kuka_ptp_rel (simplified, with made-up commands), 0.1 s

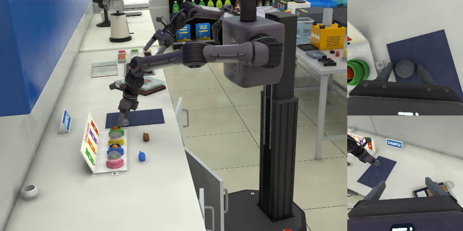R joints 83 122 -57 144 -56 5 -72, 404 -371 1108, 75 8 -66, 21 -97 11, 110. L joints 95 -8 -115 53 -54 7 -55, 628 -111 880, 31 -19 -93, -54 -84 0, 68. Torso joints 698. Base. Camera 931 1727 1664, -26 -88 -39, -95 31 -6

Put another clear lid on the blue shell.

L: GRIP(46.5)
